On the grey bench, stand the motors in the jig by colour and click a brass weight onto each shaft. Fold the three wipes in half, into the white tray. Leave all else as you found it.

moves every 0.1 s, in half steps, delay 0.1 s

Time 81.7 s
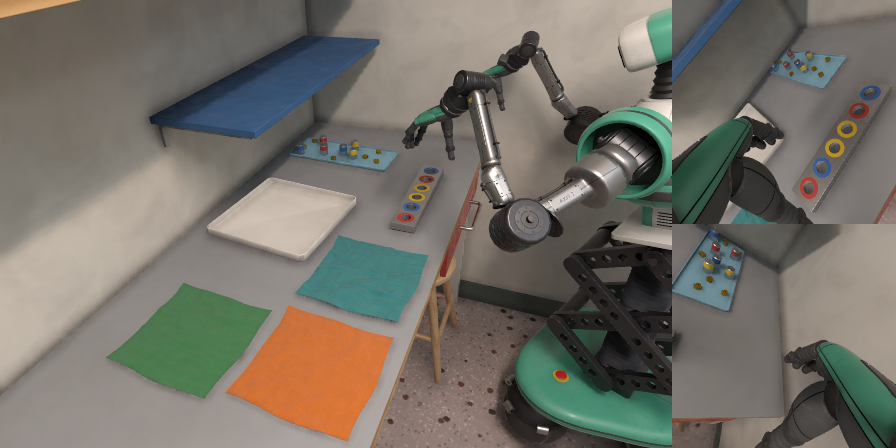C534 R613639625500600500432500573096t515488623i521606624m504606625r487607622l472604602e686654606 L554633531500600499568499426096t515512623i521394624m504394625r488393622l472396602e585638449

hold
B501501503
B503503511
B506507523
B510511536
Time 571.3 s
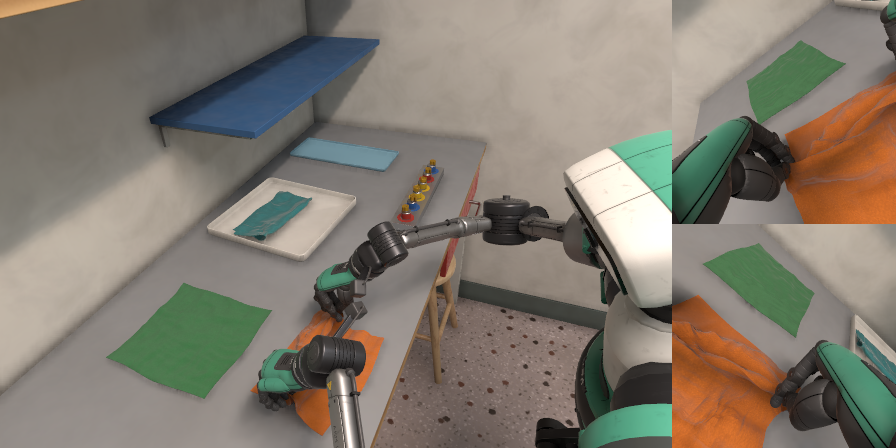C534 R491673425499600500407499537000t511553615i520537620m503560624r488547622l472584610e584645464 L473674381501599511589504455000t515448619i522441625m504444625r488448622l472446609e511645282

hold
R502502500 L500502500
R502506500 L500506500
R500512500 L500514500
R500520500 L500522500
R500524500 L502526500
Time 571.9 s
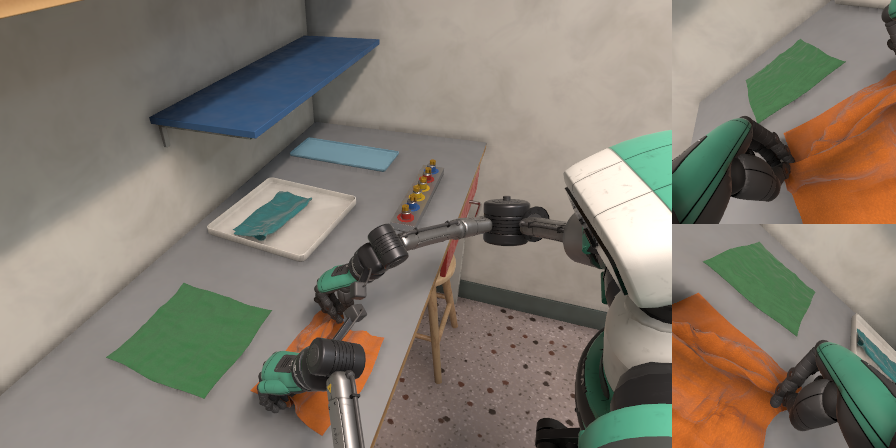C534 R491675425499600500407499537000t511553615i520537620m503560624r488547622l472584610e584646464 L473677381501599511589504455000t515448619i522441625m504444625r488448622l472446609e512647282

R502522500 L502524500
R502518500 L500520500
R500512500 L500514500
R500508500 L500508500
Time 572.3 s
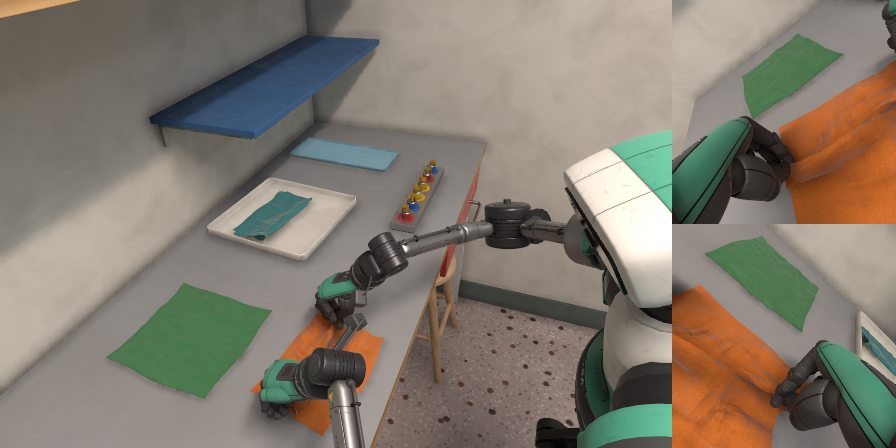C534 R491679425499600500407499537000t511553615i520537620m503560624r488547622l472584610e585647464 L473681381501599511589504455000t515448619i522441625m504444625r488448622l472446609e513648281

hold
hold
hold
R500500500502500504500t510524484i498484489r500501500l500499500
R502498500502500506500t508513494i499495496m501490496r500504500l500492501
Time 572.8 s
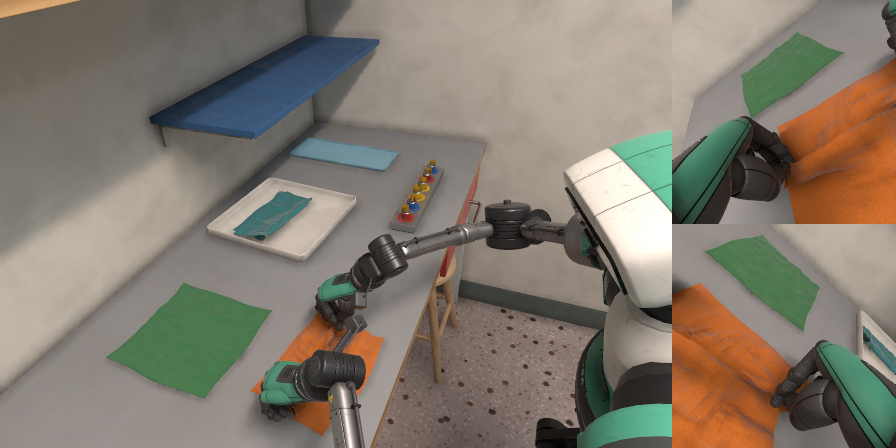C534 R491679425499600500407499537000t511553615i520537620m503560624r488547622l472584610e586647464 L473682381501599511589504455000t515448619i522441625m504444625r488448622l472446609e513648281

R502498500500500502500t505492505i501513504m501498500r500512501l500486500
R502494500t504482508i502516504m501499500r500512501l501482499
R502494500500500496500t505474508i501523504m501505500r500514500l500493499
R502494500t505479508i501516505m500501501r500504499l500492499
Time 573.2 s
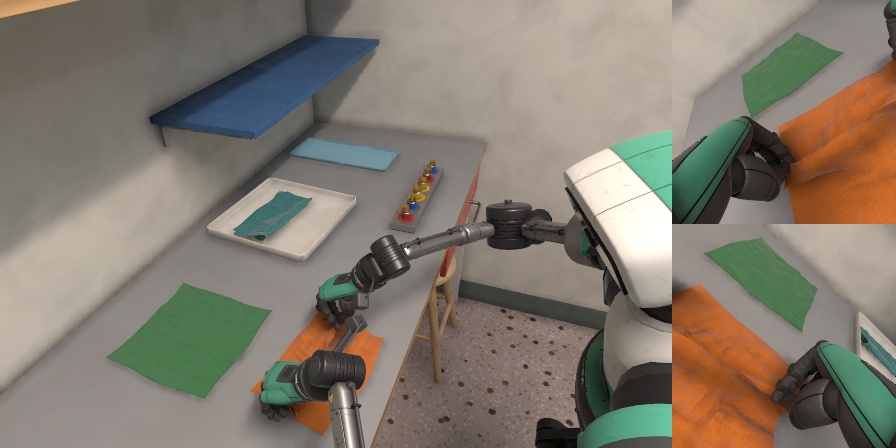C534 R491679425498600501407498537000t511549619i521545621m504559625r488558622l473568610e586647464 L473682381501599511589504455000t515448619i522441625m504444625r488448622l472446609e513648281

R502494500498500496500t505483504i500517503m500505500r500506499l500501500
R502494500t501497500i500505500m500502500r500502500l500499500
R502492500t500494500i500509500m500507500r500508500l500507500
R502494502500500498500t499500500i500502500m500501500r500501500l500501500
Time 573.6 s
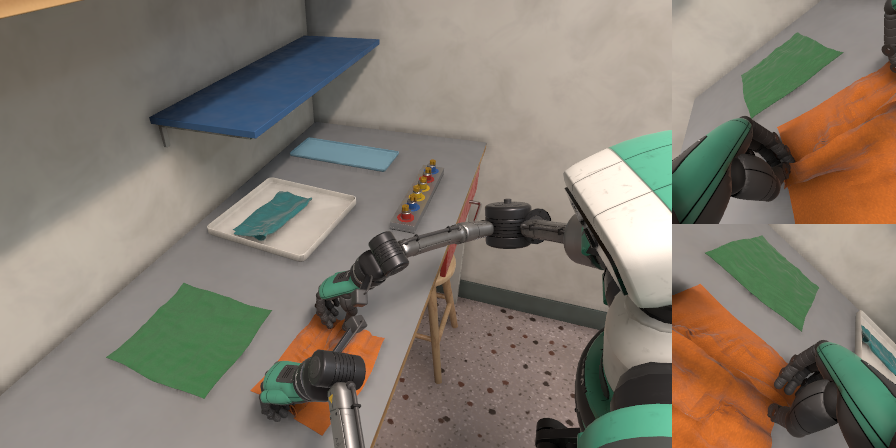C534 R492678425500600500407500537020t516529624i521563625m504564625r487564621l472566610e585647464 L473682381501599511589504455000t515448619i522441625m504444625r488448622l472446609e513648281

R502494502t499495500i500506500m500506500r500506500l500506500
R502494500t500499500i500502500m500502500r500502500l500502500
R502494500t500493500i500507500m500508500r500507500l500507500
R502496500498498498500t500498500i500502500m500502500r500501500l500501500
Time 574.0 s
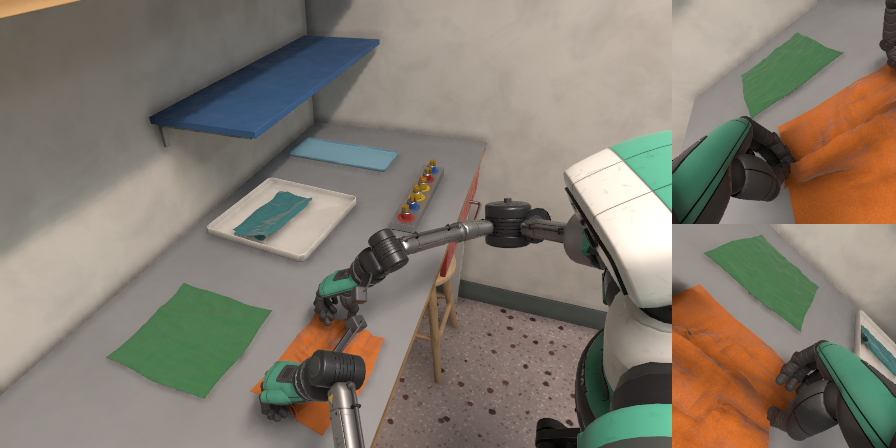C534 R492677426501600500407501537029t515525625i521569625m504569625r487570622l472572610e585646464 L473682381501599511589504455000t515448619i522441625m504444625r488448622l472446609e513648281

Rt500493500i500506500m500506500r500506500l500506500
R502498500t500498500i500501500m500501500r500502500l500501500
Rt500493500i500507500m500506500r500507500l500507499
R502498500t500498500i500502500m500501500r500501500l500502499
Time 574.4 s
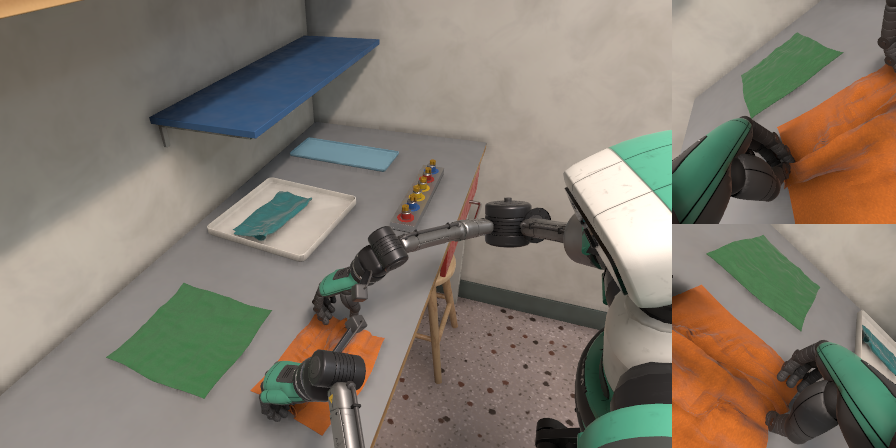C534 R492676426502600499407502536039t515520625i521574625m504574625r487575622l472576610e585646464 L473682381501599511589504455000t515448619i522441625m504444625r488448622l472446609e513648281

R502500502t500493500i500507500m500506500r500506500l500507500
R504500502t500498500i500501500m500502500r500501500l500501500
Rt500493500i500506500m500507500r500507500l501506500
Rt500498500i500501500m500502500r500502500l501501500
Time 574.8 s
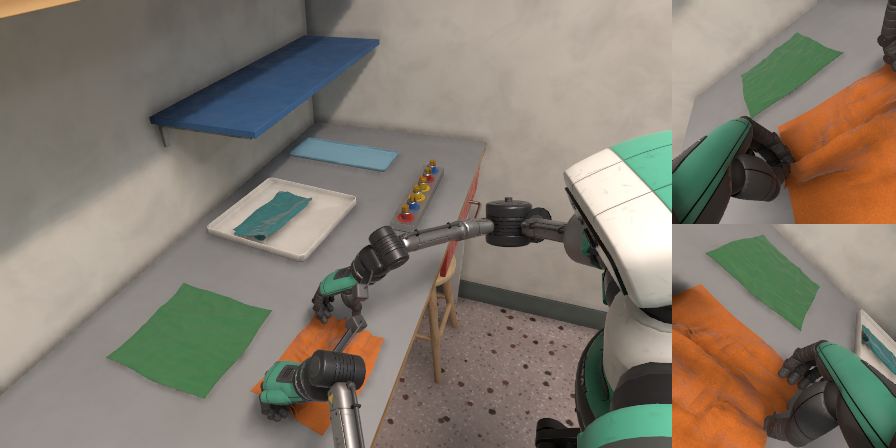C534 R493676426502600499407502536049t515515625i521579625m504579625r487579622l472581609e586646465 L473682381501599511589504455000t515448619i522441625m504444625r488448622l472446609e513648281

R502498500500500498500t500493500i500507500m500506500r500507500l500507500
Rt500498500i500502500m500502500r500502500l500501500
R502498500t500493500i500507500m500507500r500507500l501503500
Rt500498500i500502500m500502500r500502500l500502500
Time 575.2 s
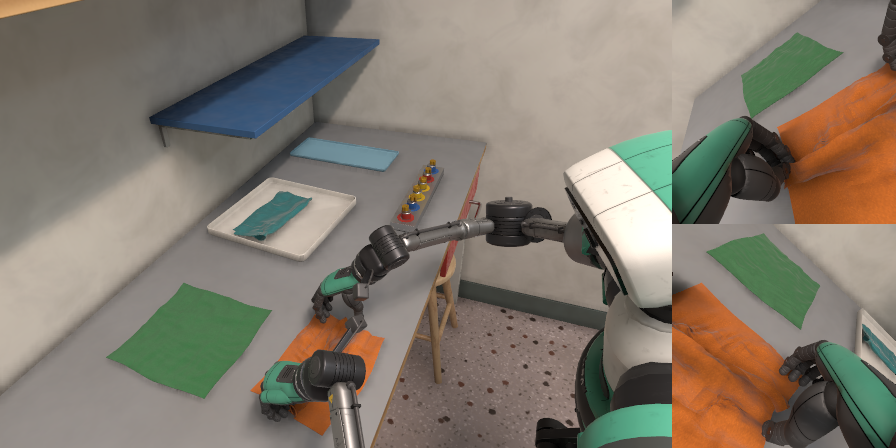C534 R493676426503600499407503536060t515509625i521584625m504584625r487585622l472586609e586646465 L473682381501599511589504455000t515448619i522441625m504444625r488448622l472446609e513648281

R504500502t500493500i500507500m500507500r500507500l501504499
Rt501497500i500503500m500503500r500503500l500503499
Rt501492500i500508500m500508500r500508500l500507497
R502502500t500497500i500503500m500503500r500503500l499506498
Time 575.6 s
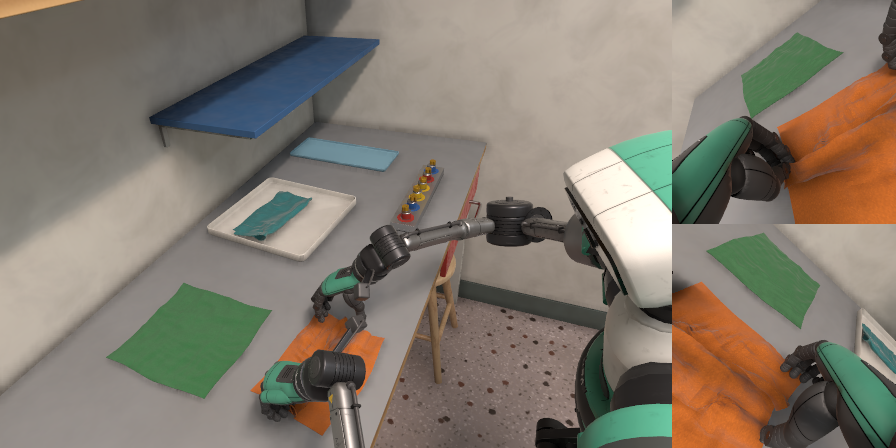C534 R494676426503600499407503536071t515504625i522590625m504590625r487591622l473589609e586646465 L473682381501599511589504455000t515448619i522441625m504444625r488448622l472446609e513648281

R504506500t500492500i499507500m500508500r500507500l499508497
R504508500500498500500t500496500i499503500m500504500r500503500
R502508500t500492499i500508500m500508500r500508500l499507496
R502508500t500497500i500504500m500504500r500504500l500504498
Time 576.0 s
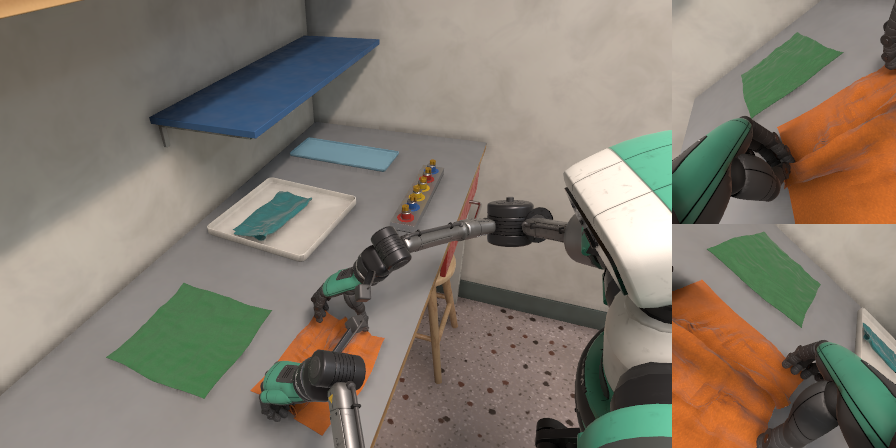C534 R494678426503600499406503535086t515496625i521597626m504597625r487597622l472597606e587647465 L473682381501599511589504455000t515448619i522441625m504444625r488448622l472446609e513648281

R502508500t500493499i500507499m500508500r500508500l500507496
R504508502t500495499
hold
hold
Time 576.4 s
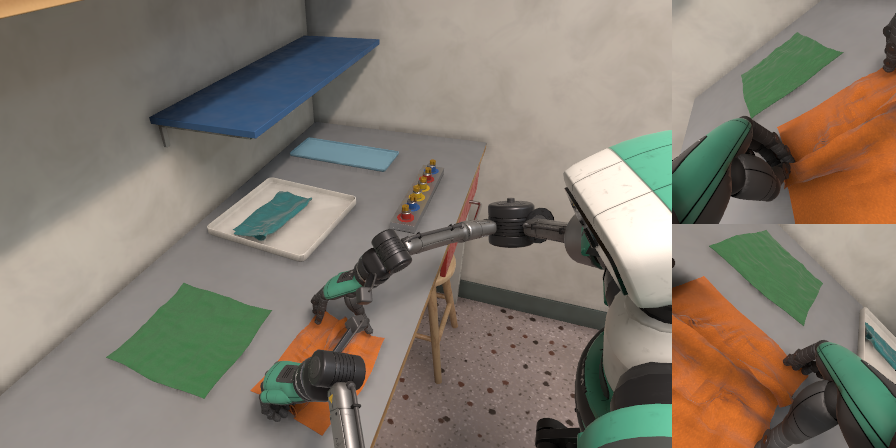C534 R495679426503600499406503535096t515489623i521603625m504606626r487606622l473602603e588647465 L473682381501599511589504455000t515448619i522441625m504444625r488448622l472446609e513648281

hold
R504504496500500498500
R508512495
R510516495498500498500
